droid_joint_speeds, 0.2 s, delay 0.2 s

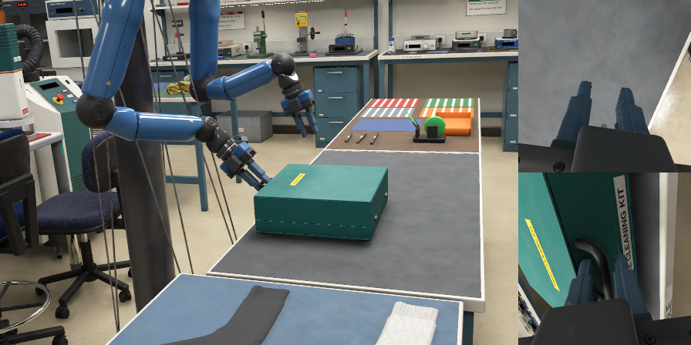R joints -49 -32 111 -43 -53 158, 332 -109 93, 72 0 -69, -69 0 -72, 22. L joints -11 -15 126 -4 -91 -80, 402 167 184, 34 0 -94, -94 0 -34, 28. Torso joints 832. Base. Camera 870 -1621 586, -33 90 -28, 94 32 -6

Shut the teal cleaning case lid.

[-0.46, -0.21, 0.37, -0.05, -0.43, 0.25, 0.47, 0.00, 0.00, -0.01, 0.00, 0.00, 0.00, 0.70, 0.000, 0.000, 0.000, 0.00]
